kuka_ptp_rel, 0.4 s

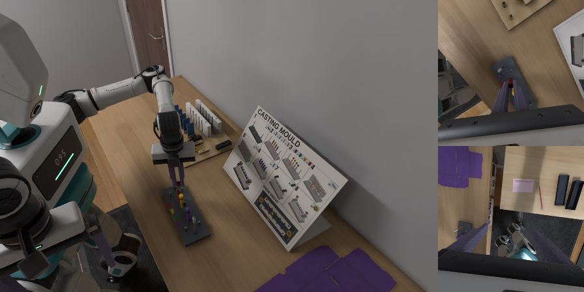R joints 144 62 -101 109 -52 115 -71, 320 -301 313, 0 0 -100, -82 -57 0, 128. L joints 99 32 -90 105 -81 94 -7, 427 109 110, 0 1 -100, 99 17 0, 13. Torso joints 329. Base. Camera 599 -490 822, -4 74 -67, 100 6 0

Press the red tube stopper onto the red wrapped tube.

R: PTP_REL {A1 -0.02, A2 0.13, A3 -0.01, A4 0.01, A5 -0.06, A6 0.02, A7 -0.10}
L: PTP_REL {A1 -0.36, A2 -1.33, A3 -0.15, A4 -0.14, A5 -0.34, A6 -0.38, A7 1.14}
L: GRIP(0.4)
